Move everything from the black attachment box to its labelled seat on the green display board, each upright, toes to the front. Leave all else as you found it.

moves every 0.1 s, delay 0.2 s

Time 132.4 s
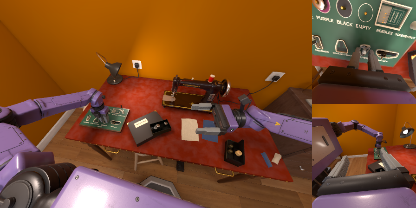C551 R533589311400507504504499600094e622543244 L411666352497599488598501483027e377572294

L500489499
L500479500
L501470500
L503465499500501499500
L512464497501505498500
L525465496502510496500
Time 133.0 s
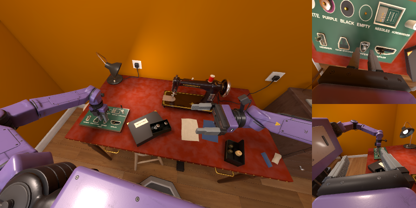C551 R533589311400507504504499600094e622543244 L411657352497599488598500482027e376571290

L544472493503517494500
L560481490504523492500
L573490487505527490500
L580495486506530488500
L584498485506531487500
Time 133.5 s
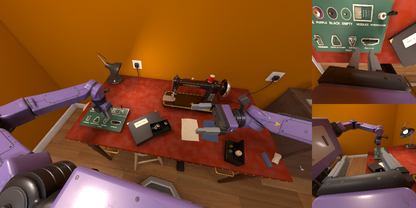C551 R533589311400507504504499600094e622543244 L427648349503600492592495462027e376569291

L585499484507531487500
L585500484507531487500
L586500483507532487500
L586500483506532487500e532496536
L585500483506532487500
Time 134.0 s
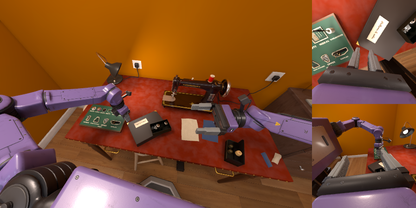C551 R533589311400507504504499600094e622543244 L459647344516599497567487427027e384565302

L581502484506529487500
L573505485505526488500
L554509489504518491500
L533512493502511494500
L517511497
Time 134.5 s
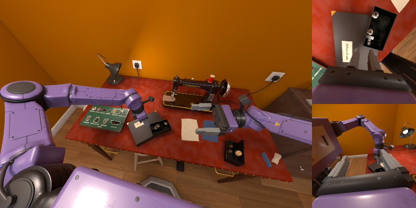C551 R533590311400507504504499600094e622544244 L488649338529596496534486407027e399565315

hold
L503504500
hold
L500501500
hold
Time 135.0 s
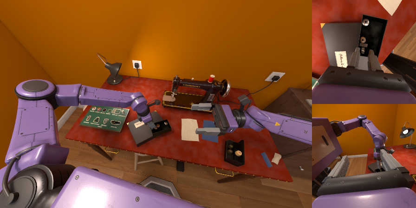C551 R533589311400507504504499600094e622544244 L493652337531595495529485405027e402567317

hold
L500501500500500500488
L501503500
L501505500
L501506500
L501507500
